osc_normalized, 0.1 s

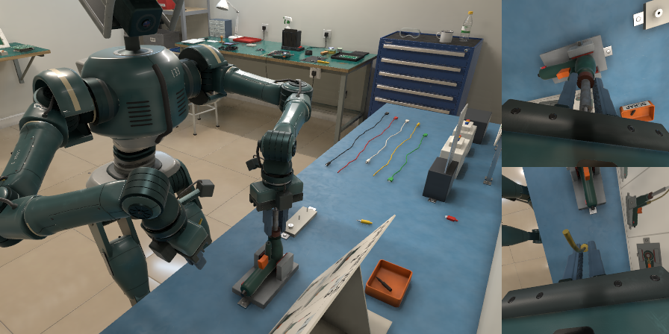R 508 -204 992, -5 41 -91, 99 13 1, 11. L 508 26 941, 0 0 -100, 38 93 0, 26. Base. Camera 954 -526 1477, -61 64 -47, 73 69 0

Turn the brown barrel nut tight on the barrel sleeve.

[0.000, 0.000, 0.000, 0.000, 0.000, 0.000, 1.00, 0.000, 0.000, 0.000, -0.002, 0.001, -0.006, 0.20, 0.000, 0.000, 0.000]
